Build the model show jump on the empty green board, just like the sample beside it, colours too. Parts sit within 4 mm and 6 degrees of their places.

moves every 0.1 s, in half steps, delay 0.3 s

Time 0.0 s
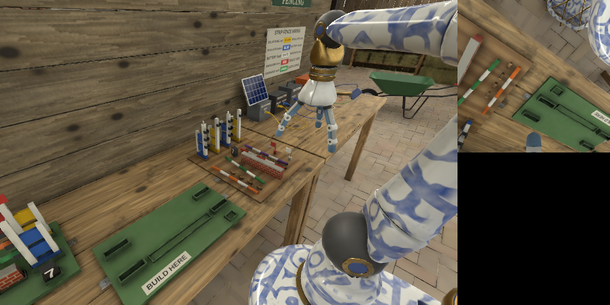C532 R557568384500600499441499420142t500418647i571541647m429541647e589509310

hold
R500494500
R500480500e500482500
R500464500e500464500
R500454500e500456500
R500450500e500458500
R500454500e500458500
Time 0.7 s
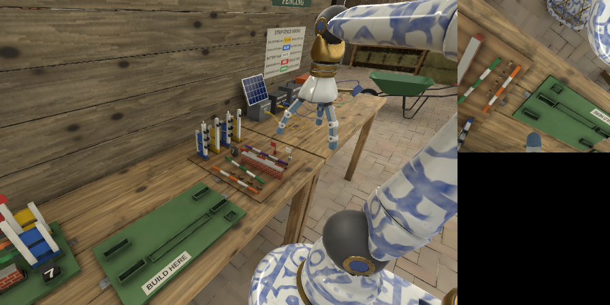C532 R557564384500600499441499420142t500418647i571541647m429541647e589508310

R500460500e500458500
R500470500e500458500
Re500474500
hold
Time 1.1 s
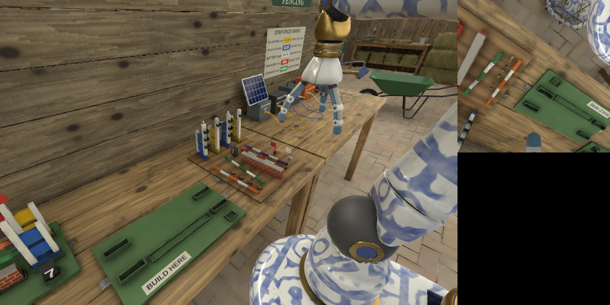C532 R557554384500600499441499420142t500418647i571541647m429541647e589498310

hold
hold
hold
hold
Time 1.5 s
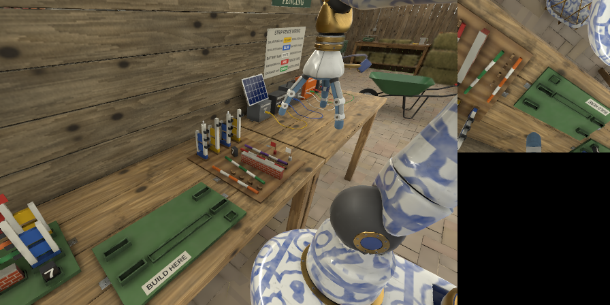C532 R557551384500600499441499420142t500418647i571541647m429541647e589492310

B500495498
B500486495
B500476491
B500468487
B500460484
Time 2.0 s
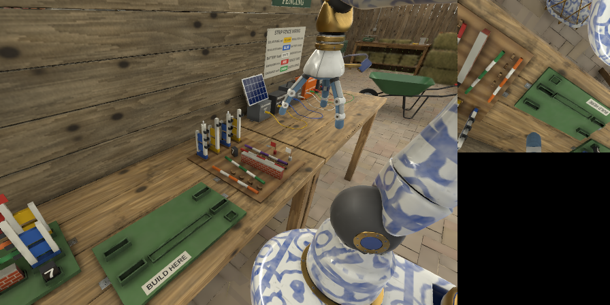C532 R557551384500600499440500420142t500418647i571541647m429541647e589492310

B500455482
B500453481
B500452481
B499455482
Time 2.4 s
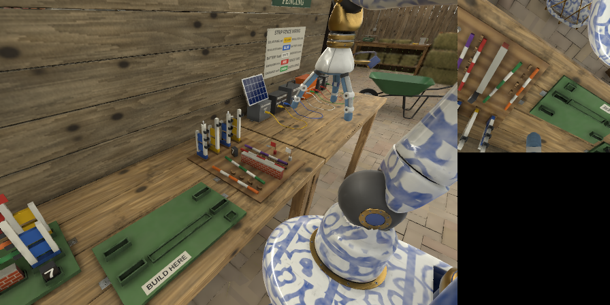C532 R570551397500600499437500422142t500418647i571541647m429541647e597492320

B499459484
B500466487
B500474490
B500484494
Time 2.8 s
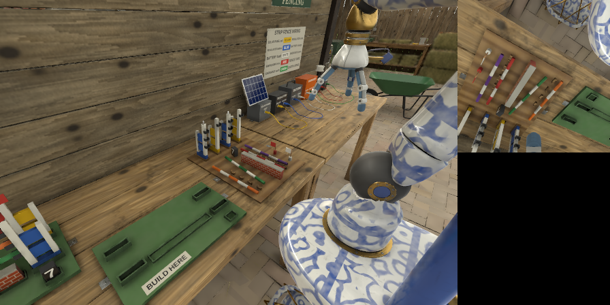C532 R588551414500600499433499426142t500418647i571541647m429541647e611492335

R499498498
hold
hold
hold
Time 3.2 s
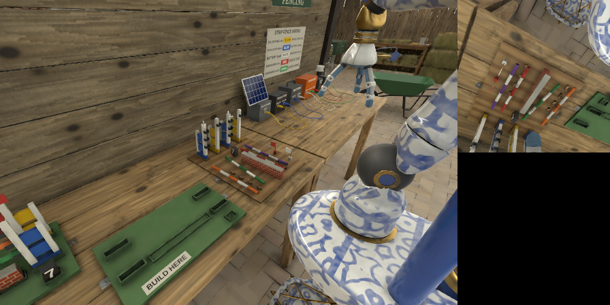C532 R597551421500600499431499428142t500418647i571541647m429541647e619492343

hold
E510504
E535514
E567526
